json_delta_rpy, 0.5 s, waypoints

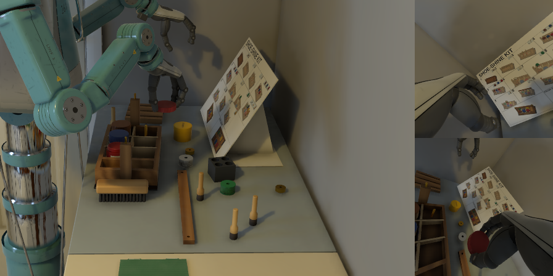R 363 -15 212, 0 0 -100, 80 60 0, 48, tips 15 16 124, 24 79 125, 6 78 125. L 415 369 264, 28 8 -96, -91 -28 -30, 55, tips 16 -11 124, 24 -82 125, 6 -81 125. Base. Camera 325 -1510 800, 9 91 -41, 100 -8 5

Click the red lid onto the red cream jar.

{"right": {"position": {"x": -61.3, "y": 68.1, "z": -67.7}, "rotation": {"roll": 0.4, "pitch": -0.4, "yaw": 8.6}, "grip": 0.34, "thumb": {"thumb_x": 1.7, "thumb_y": 25.7, "thumb_z": -6.1}, "index": {"index_x": -1.6, "index_y": -14.5, "index_z": -2.1}, "middle": {"middle_x": -0.2, "middle_y": -13.3, "middle_z": -3.1}}, "left": {"position": {"x": -0.1, "y": 0.3, "z": 0.1}, "grip": 0.57, "thumb": {"thumb_x": -0.1, "thumb_y": -0.3, "thumb_z": 0.0}, "index": {"index_x": 0.0, "index_y": -0.2, "index_z": 0.0}, "middle": {"middle_x": -0.1, "middle_y": 0.2, "middle_z": 0.0}}, "base": {"forward": -0.1, "left": -0.2, "turn_left": 0.0}}
